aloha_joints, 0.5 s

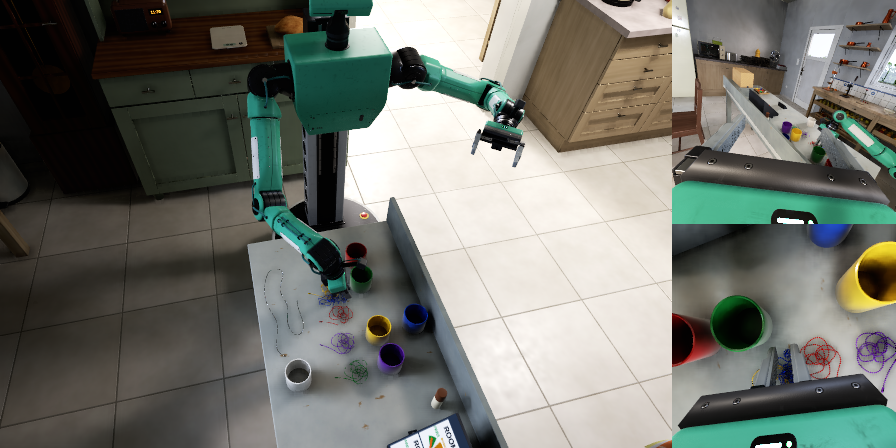R joints 41 8 -21 77 39 -102 124, 689 -112 44, 5 34 -94, 99 -14 0, 19. L joints -9 65 24 127 -82 31 -18, 539 356 377, 79 -61 -7, -61 -79 3, 110. Torso joints 643. Camera 1403 -351 1228, -63 17 -76, 24 97 2
[-0.157, 1.130, 0.418, 2.217, -1.423, 0.545, -0.315, 1.00, 0.715, 0.134, -0.365, 1.337, 0.682, -1.781, 2.157, 0.18, 0.643]

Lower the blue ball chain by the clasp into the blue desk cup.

[-0.156, 1.130, 0.417, 2.216, -1.422, 0.545, -0.317, 1.00, 0.690, 0.142, -0.387, 1.300, 0.683, -1.715, 2.139, 0.18, 0.643]
